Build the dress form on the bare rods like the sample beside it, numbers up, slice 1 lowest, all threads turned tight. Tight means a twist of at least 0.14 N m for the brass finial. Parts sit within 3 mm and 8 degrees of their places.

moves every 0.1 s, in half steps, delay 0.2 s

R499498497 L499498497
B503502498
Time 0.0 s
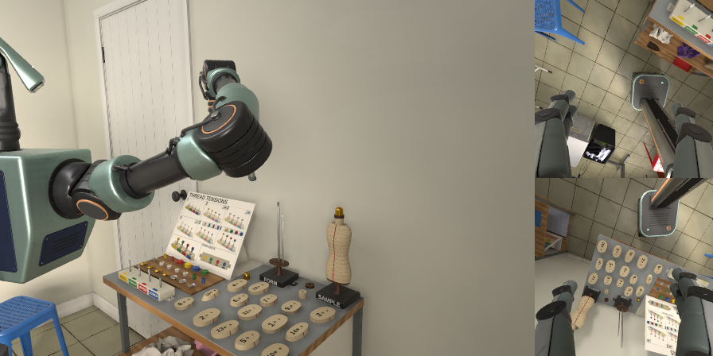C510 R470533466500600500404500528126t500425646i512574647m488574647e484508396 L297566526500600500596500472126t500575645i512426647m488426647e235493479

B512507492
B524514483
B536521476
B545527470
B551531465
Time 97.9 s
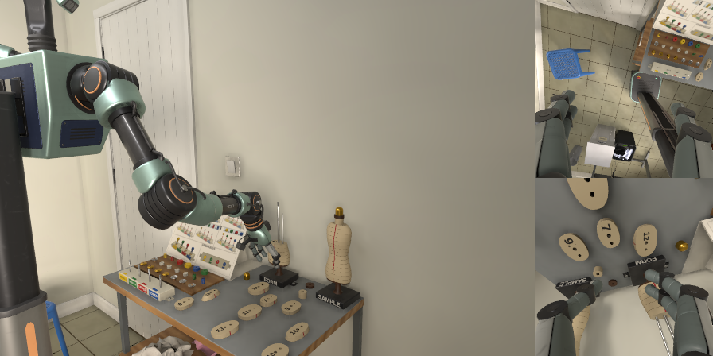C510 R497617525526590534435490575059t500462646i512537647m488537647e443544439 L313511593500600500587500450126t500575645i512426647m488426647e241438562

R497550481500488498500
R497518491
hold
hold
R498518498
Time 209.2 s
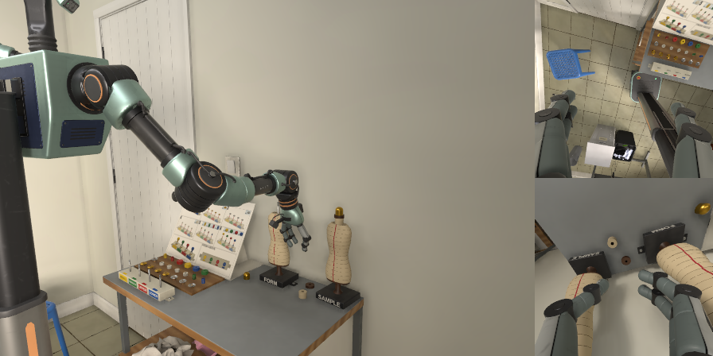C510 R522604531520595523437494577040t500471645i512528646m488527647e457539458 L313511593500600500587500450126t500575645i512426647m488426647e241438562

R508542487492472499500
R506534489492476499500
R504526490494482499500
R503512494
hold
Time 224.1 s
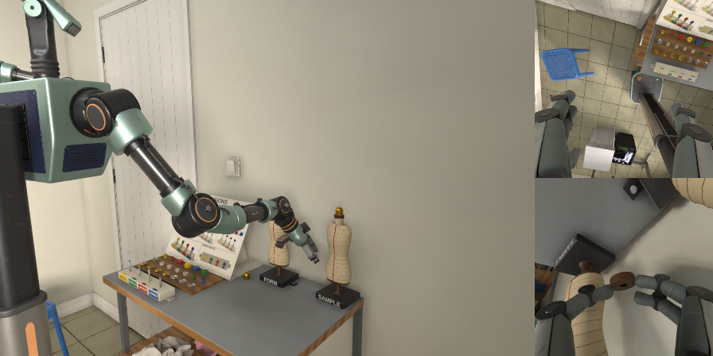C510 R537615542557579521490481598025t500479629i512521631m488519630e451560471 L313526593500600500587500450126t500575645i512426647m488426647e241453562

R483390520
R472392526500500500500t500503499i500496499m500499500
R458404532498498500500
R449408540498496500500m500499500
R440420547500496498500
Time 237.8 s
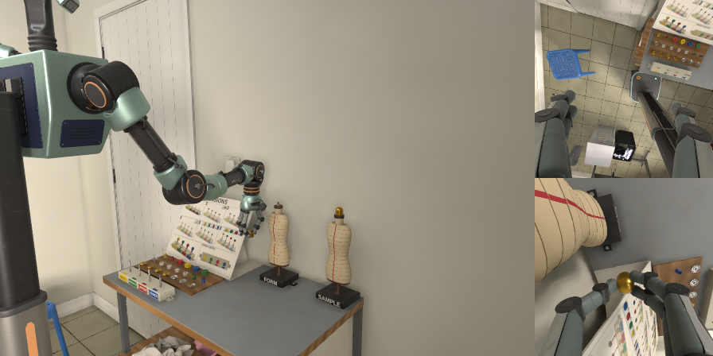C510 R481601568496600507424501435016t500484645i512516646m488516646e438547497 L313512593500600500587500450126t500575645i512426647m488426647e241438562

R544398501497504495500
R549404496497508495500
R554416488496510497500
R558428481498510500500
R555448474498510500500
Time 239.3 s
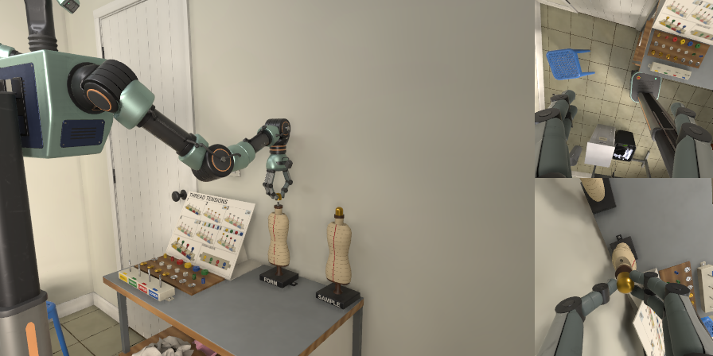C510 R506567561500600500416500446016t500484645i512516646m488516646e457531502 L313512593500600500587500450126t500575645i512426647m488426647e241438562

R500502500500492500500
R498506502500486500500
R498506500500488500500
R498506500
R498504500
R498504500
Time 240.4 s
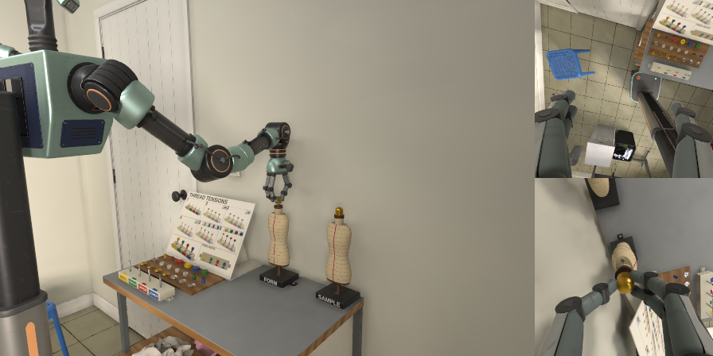C510 R506570562500600500420500440015t500483645i512516646m488515646e457531503 L313511593500600500587500450126t500575645i512426647m488426647e241438562

hold
hold
hold
R501502496500546502500
R501502496500592502500
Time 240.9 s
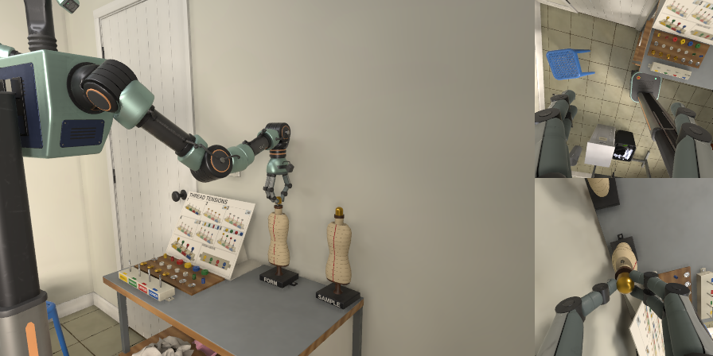C510 R506571562500600500420500440015t500483645i512516646m488515646e457531502 L313512593500600500587500450126t500575645i512426647m488426647e241438562

R501502494500616500500
R499502494500616500500
R499502494500618500500
R499502494500616500500
R499502494498616500500
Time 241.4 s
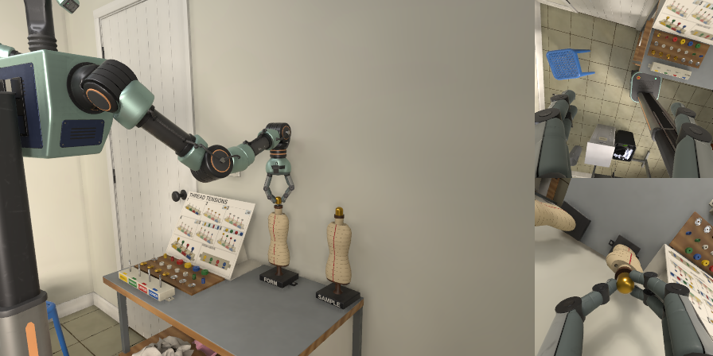C510 R506571562500600500402500519015t500484645i512515646m488515646e457531502 L313512593500600500587500450126t500575645i512426647m488426647e241438562

R497502495500614502500
R497502495500616502500
R497502495500618500500
R497502495500618500500
R497502495500618502500
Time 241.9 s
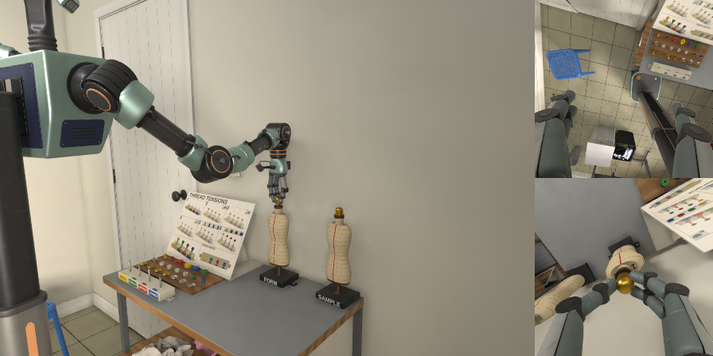C510 R506571561500600500466500594015t500484645i512515646m488515646e457532501 L313511593500600500587500450126t500575645i512426647m488426647e241438562

R496502497500616502500
R496502497500614502500
R496502497500618500500
R496502497500616500500
R496502499498618500500
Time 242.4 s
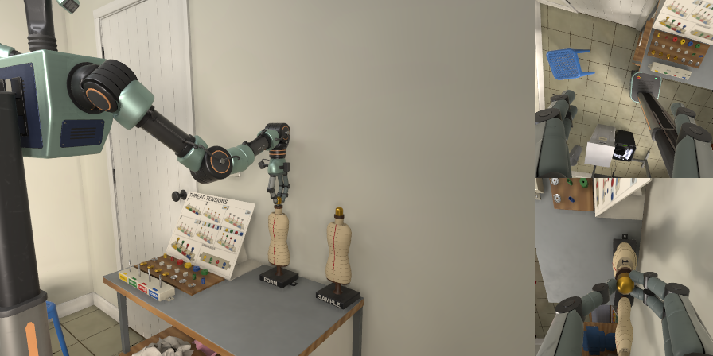C510 R506571561500600500564500576015t500484645i512515646m488515646e457532501 L313511593500600500587500450126t500575645i512426647m488426647e241438562

R496502499500610502500
R498502498500572502500i500493497m500496499
hold
hold
hold
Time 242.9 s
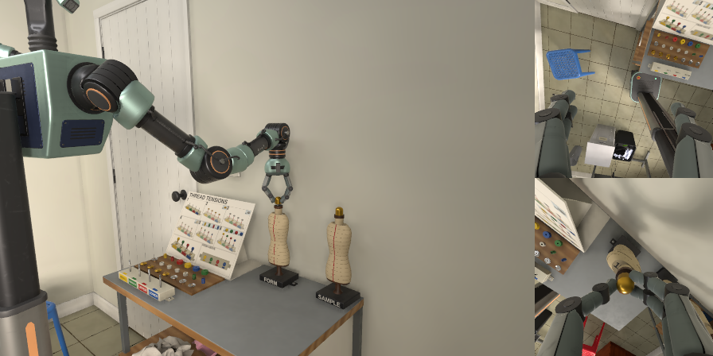C510 R506571561500600500600500504015t500484645i512515646m488515646e457532502 L313511593500600500587500450126t500575645i512426647m488426647e241438562

Rt500504499i500496499m500498500
R498502498500498500500t500499500i500499500m500499500
R498502498500496500500t500498500i500501500m500501500
R499502496500492500500t500497500i500503500m500503500
R499502496500484500500t500497500i500504500m500504500
R498500498500472500500t500496500i500504500m500504500
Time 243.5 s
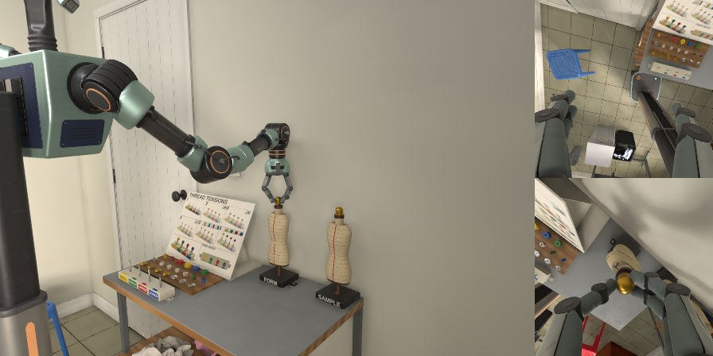C510 R506571561500600500600500506018t500482645i512517646m488516646e456532502 L313511593500600500587500450126t500575645i512426647m488426647e241438562

R498498498500438500500m500503500
R499496496500406500500t500498500i500503500m500503500
R501496494500390500500t500498500
R503498494500386500500
R503498496502386500500m500501500
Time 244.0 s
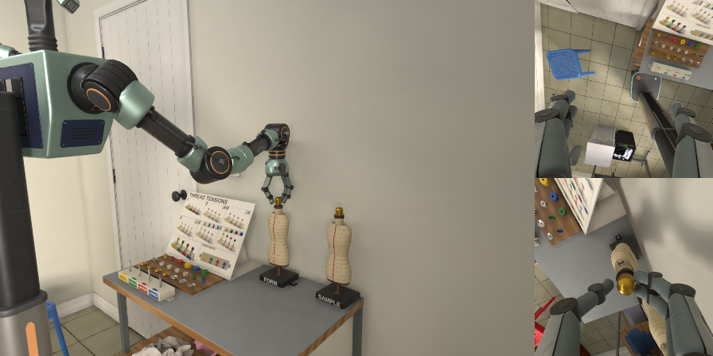C510 R505571561500600500583500556027t500477645i512522646m488521646e456532502 L313511593500600500587500450126t500575645i512426647m488426647e241438562

R502498498502386500500
R500498498500384500500
R500498498500384500500
R500498500500382500500
R500498500500386500500
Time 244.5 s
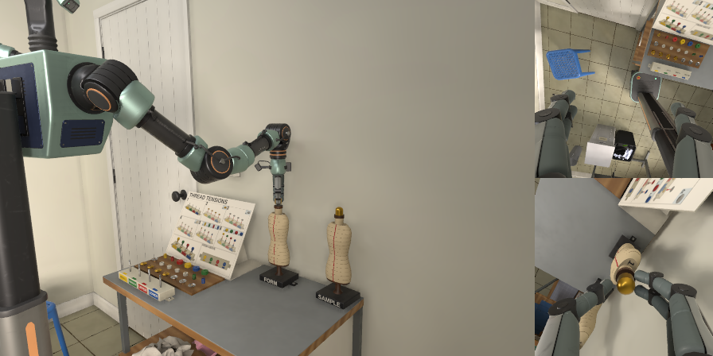C510 R506571561500600500494500600030t500476645i512523646m488522646e457532501 L313511593500600500587500450126t500575645i512426647m488426647e241438562

R500498500500388500500
R500498498500386500500
R500498498502386500500
R500498500502386500500
R498498500500386498500
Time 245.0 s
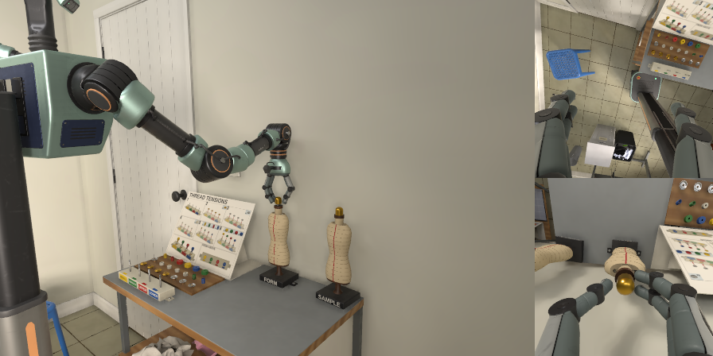C510 R506571561499600500410500544030t500476645i512523646m488522646e457531502 L313511593500600500587500450126t500575645i512426647m488426647e241438562

R498498500500388498500t500503500i500497500m500497500
R498498500500406500500t500504500i500496500
R498498500500434500500t500504500m500496500
R498498498500460500500t500504500i500496500m500496500
R498498498500478500500t500504500i500496500
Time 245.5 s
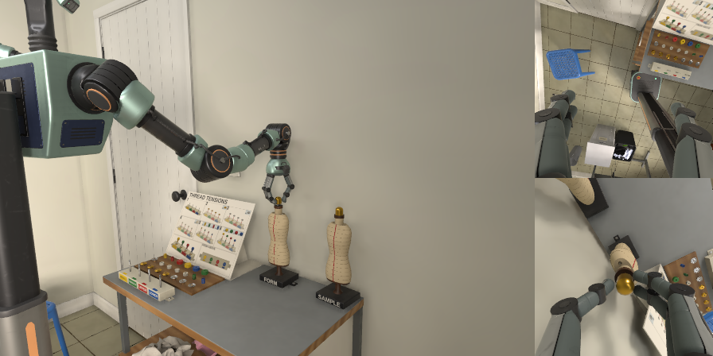C510 R506571562500600500411499455024t500479645i512520646m488520646e457531502 L313511593500600500587500450126t500575645i512426647m488426647e241438562

R501498496500490500500t500504500i500496500m500496500
Rt500502500i500499500m500499500
R498498498502496500500t500504498i500497498m500498499
R498498498500504500500t500506497i500496498m500497498
R500498498500544500500t500507497i500494498m500495498
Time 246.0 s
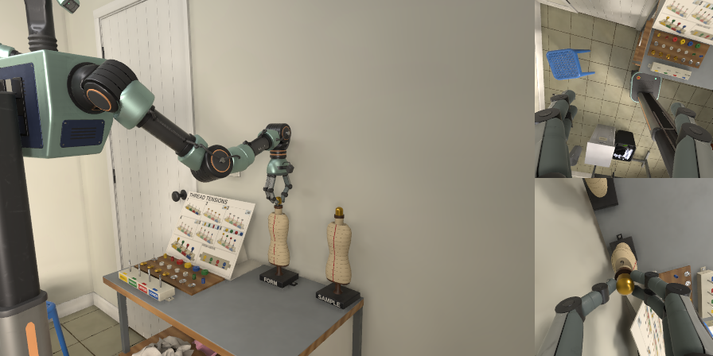C510 R506571562500600500419499441018t500482645i512517647m488516646e457531503 L313511593500600500587500450126t500575645i512426647m488426647e241438562

R501498496500588500500t500507498m500495499
R499498496500610500500
R499498496500614500500t500507498i500494499
R499498496500614500500t500508497i500493498m500494498
R499498496500616500500t500510497m500493498
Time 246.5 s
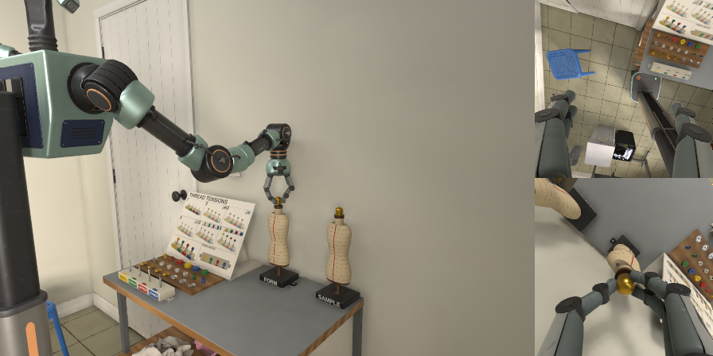C510 R506571562499600500400499498016t500483645i512516646m488515646e457531502 L313511593500600500587500450126t500575645i512426647m488426647e241438562

R499498496500618500500
R499498496500616500500i500492498
R497498495500616500500t500509496
R497498495500616500500
R497498495500614500500
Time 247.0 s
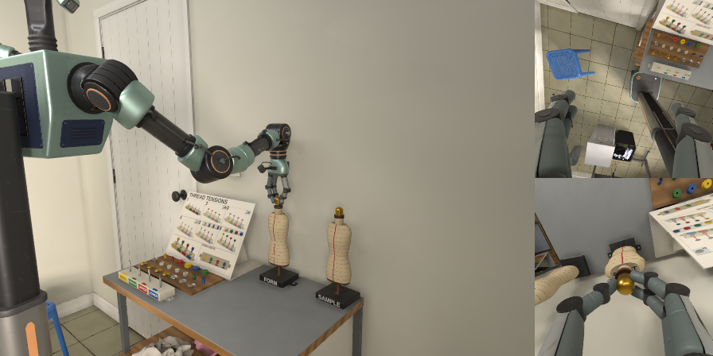C510 R506571561500600500449500586015t500484645i512516646m488515646e457532502 L313511593500600500587500450126t500575645i512426647m488426647e241438562

R496498497500616500500
R496498497500614500500
R496498497500616500500
R496498497500614502500
R498498498500614502500
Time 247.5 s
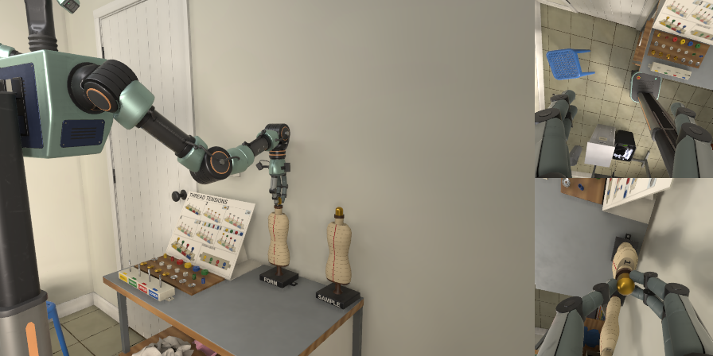C510 R506571561500600500548500587015t500484645i512516647m488515646e457532501 L313511593500600500587500450126t500575645i512426647m488426647e241438562

R498498498500616500500
R498498498500608500500
R498498498500570500500
hold
hold
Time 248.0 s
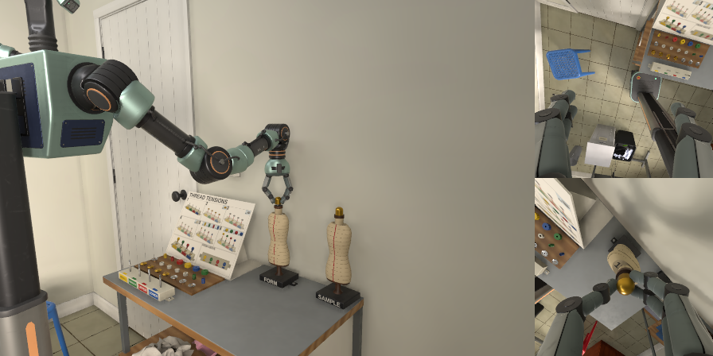C510 R505572561500600500600500508015t500484645i512516647m488515646e456532501 L313512593500600500587500450126t500575645i512426647m488426647e241438562

R499498496500500500500
hold
Rt500507498i500494498m500495499
R499498496500498500500t500502499i500498499m500498499
R499498496500496500500t500499500i500501500m500501500
R499498496500496500500t500498500i500502500m500502500
R498498498500494500500t500497500i500503500m500503500
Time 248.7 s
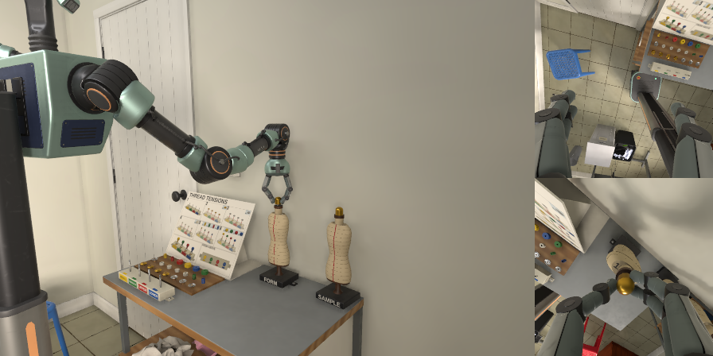C510 R505572561500600500600500504016t500483645i512516647m488516646e456532501 L313512593500600500587500450126t500575645i512426647m488426647e241438562

R498498498500486500500t500496500i500504500m500504500
R499498496500472500500t500495500i500506500m500505500
R501498496500436500500
R501498496502406500500i500502500
R500498498502388500500t500499500
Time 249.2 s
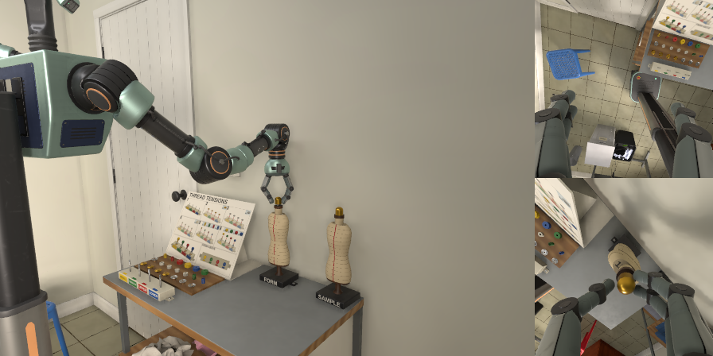C510 R505572561500600500598500521027t500478645i512522647m488521646e456532502 L313511593500600500587500450126t500575645i512426647m488426647e241438562

R501498496500386500500m500501500
R502498498500384500500
R502498498500386500500
R500498498500386500500
R500498498500386500500
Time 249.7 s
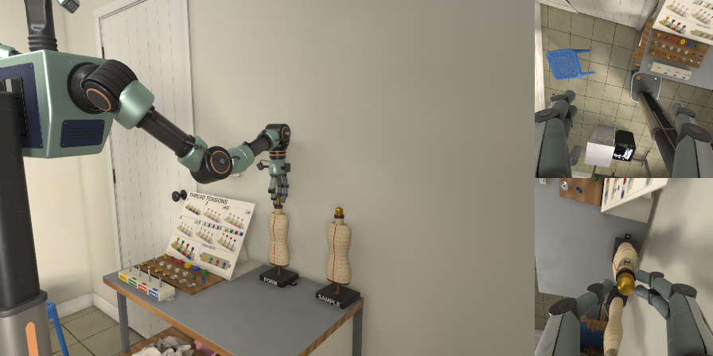C510 R506572561500600500534500594030t500476645i512523647m488523646e457532501 L313511593500600500587500450126t500575645i512426647m488426647e241438562

R500498498502386500500
R500498498502384500500
R500498498500384500500
R500498500500386500500
R500498500500384500500
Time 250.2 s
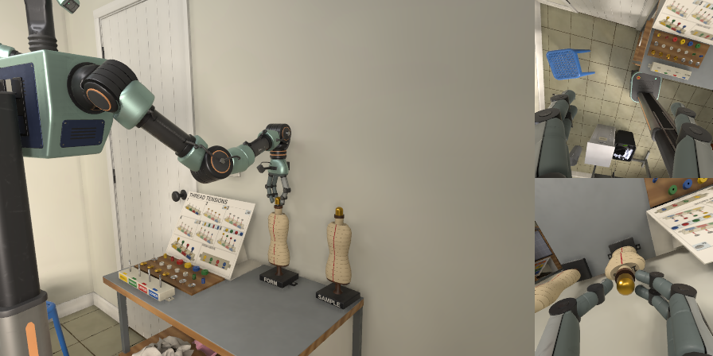C510 R506572561499600500436500577030t500476645i512523647m488523646e457532501 L313511593500600500587500450126t500575645i512426647m488426647e241438562

R500498500500386498500
R498498500502386498500
R498498500502388500500t500504500i500495500m500496500
R498498498500406500500
R498498500500432500500t500505500i500495500m500496500
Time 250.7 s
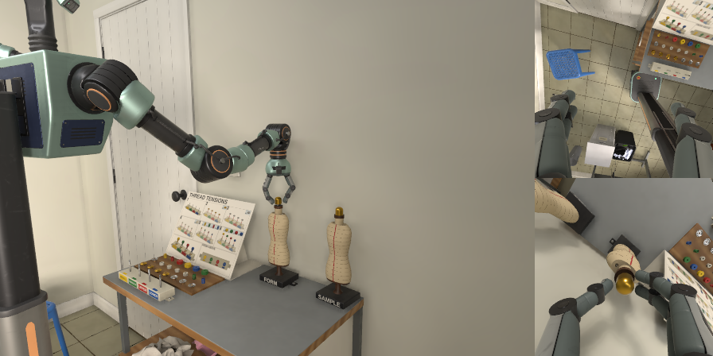C510 R506572562500600500401500484030t500476645i512523647m488523646e457532502 L313512593500600500587500450126t500575645i512426647m488426647e241438562

R498498500500458500500t500504500i500495500m500496500
R500498498500480500500t500504500i500496500m500496500
R498498498500492500500t500501500i500498500m500499500
R498498498500496498500t500505498i500495498m500498499
R498498498500496498500t500509496i500492497m500495498
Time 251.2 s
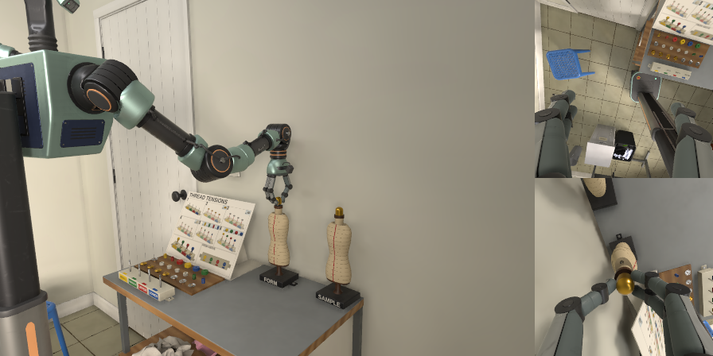C510 R506572562499600500418499443019t500482646i512518647m488517646e457531502 L313511593500600500587500450126t500575645i512426647m488426647e241438562

R500498498500502500500t500510496m500494498
R501498496500544500500t500510496i500491497m500493498
R501496496500588500500t500506498i500493498m500496499
R501496494500610500500
R499498494500616500500t500507498
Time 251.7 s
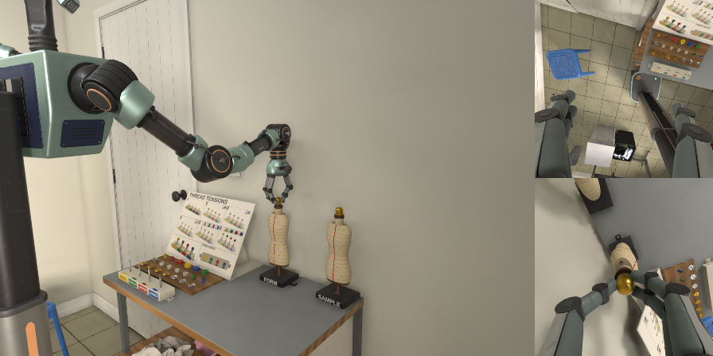C510 R506572562500600500409500459016t500483645i512517647m488516646e457531503 L313512593500600500587500450126t500575645i512426647m488426647e241438562

R499498494500614500500t500508497i500492497m500495498
R499498494500616500500t500510497i500491497m500494498
R499498496500616500500t500510496
R497498495500616500500
R497498495500616500500
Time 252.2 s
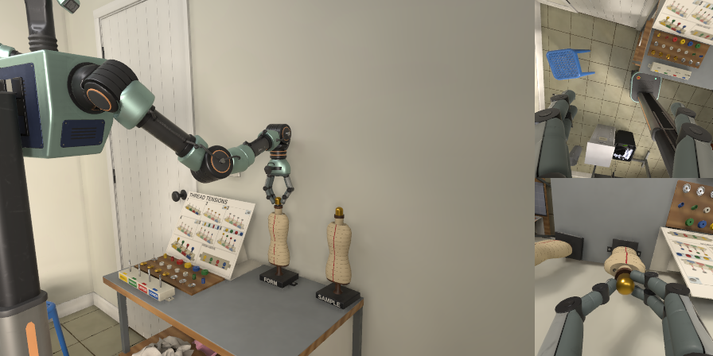C510 R506572561500600500418500557016t500483645i512517647m488516646e457532502 L313511593500600500587500450126t500575645i512426647m488426647e241438562

R497498495500614500500
R497498495500616500500
R497496495500614500500
R496496497500616500500
R496498497500616500500
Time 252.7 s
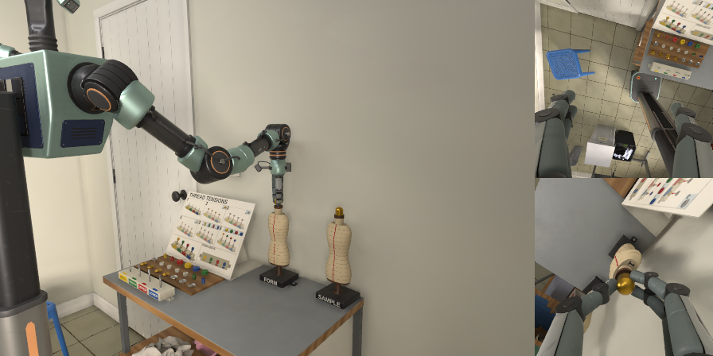C510 R506572561500600500508500600016t500484645i512517647m488516646e457532501 L313511593500600500587500450126t500575645i512426647m488426647e241438562

R496498497500616500500
R496496497500614500500
R496496499500614500500
R498498500500608500500
R498498498500568500500
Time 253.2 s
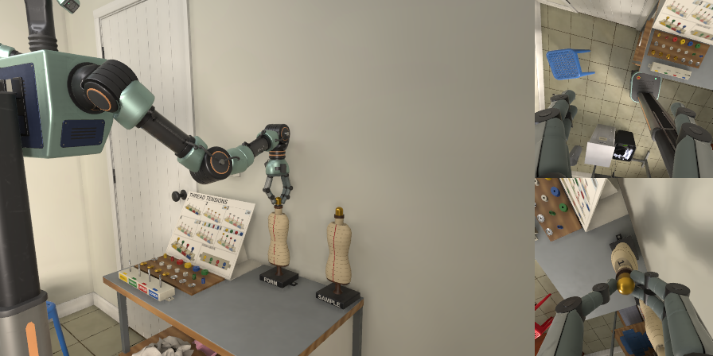C510 R506572561500600500590500543016t500484645i512517647m488516646e456532501 L313511593500600500587500450126t500575645i512426647m488426647e241438562

R498496498500528500500t500507498m500495499
Rt500506498i500492497m500496499
hold
hold
Ri500493498
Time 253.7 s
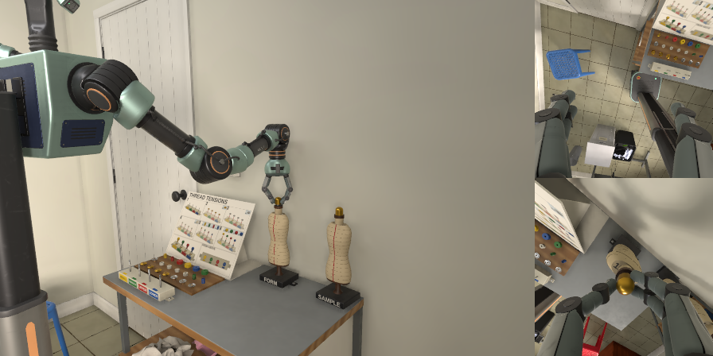C510 R506572561500600499600500503017t500483645i512517647m488516646e456532502 L313511593500600500587500450126t500575645i512426647m488426647e241438562

hold
R496496497
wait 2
R496496497502498500500t500503499i500496499m500498499
R496496497502496500500t500499500i500499500m500499500
R496496497500494500500t500498500i500501500m500501500
R496498497500494500500t500497500i500503500m500503500
R498498498500486500500t500496500i500504500m500504500
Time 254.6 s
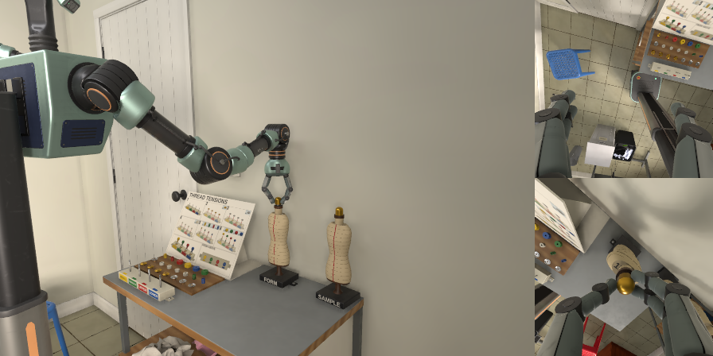C510 R505572561500600500600500505019t500482645i512518647m488517646e456532501 L313511593500600500587500450126t500575645i512426647m488426647e241438562

R499498496500472500500t500495500i500504499m500505500
R501498496500438500500
R501498496500404500500
R503498496500390500500
R501498496500386500500
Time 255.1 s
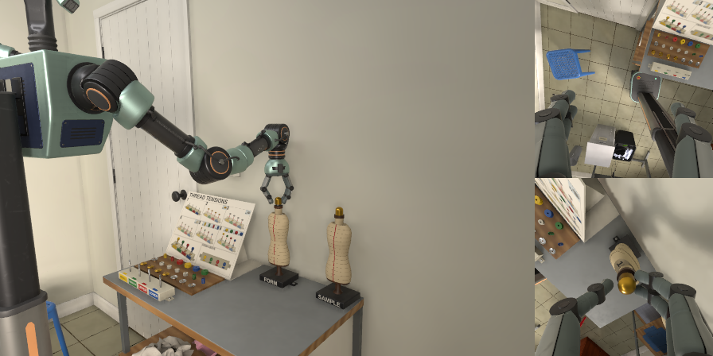C510 R505572561500600500592501538029t500477645i512523647m488522647e456532501 L313512593500600500587500450126t500575645i512426647m488426647e241438562

R501498496502386500500
R500498498502384500500i500499500
R502498498500384500500
R500498498500384500500
R500498498500386500500
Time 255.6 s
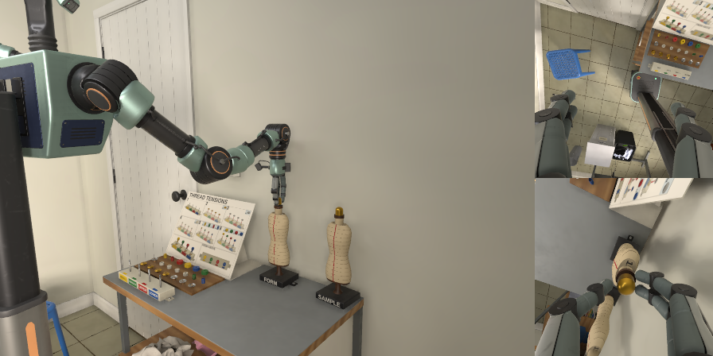C510 R506572561499600500514500599030t500476645i512523647m488523647e457532501 L313511593500600500587500450126t500575645i512426647m488426647e241438562

R500498498500384498500
R500498500502384500500
R500498500500386500500
R500498500500386500500
R500498500500386500500
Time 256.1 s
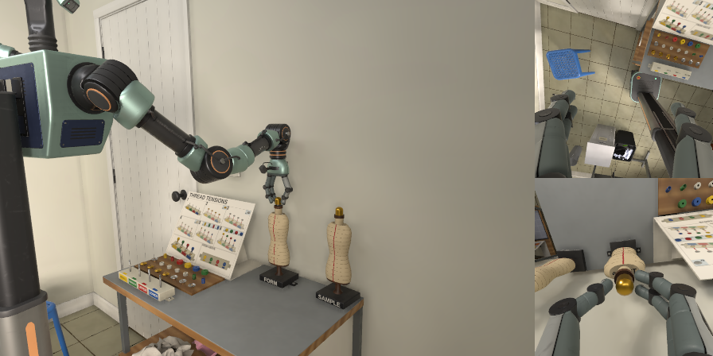C510 R506572561499600500421499562030t500476645i512523647m488523647e457532502 L313511593500600500587500450126t500575645i512426647m488426647e241438562

R500498500500384500500
R498498500502388500500t500504500i500496500m500496500
R498498500502410500500i500495500m500495500
R498498498500432498500t500505500i500495500m500495500
R498498498500458498500t500504500i500495500m500495500
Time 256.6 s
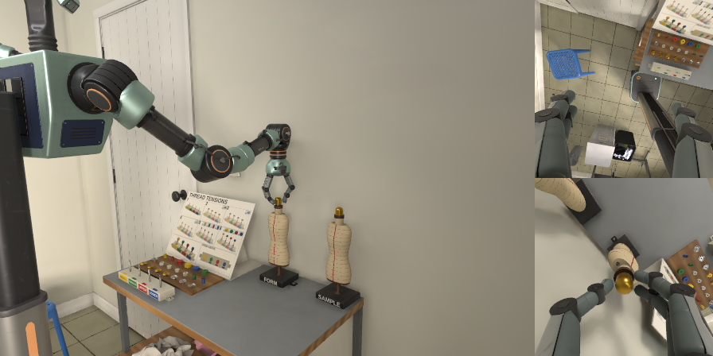C510 R506572562499600500406499466026t500478645i512521647m488521647e457531502 L313512593500600500587500450126t500575645i512426647m488426647e241438562

R498498498500478500500t500502500i500499500m500499500
R498498498500492500500t500503499i500498499m500498499
R498498498500496500500t500507497i500495498m500496498
R498498498500496500500t500510496i500492497m500493497
R498498498500504500500
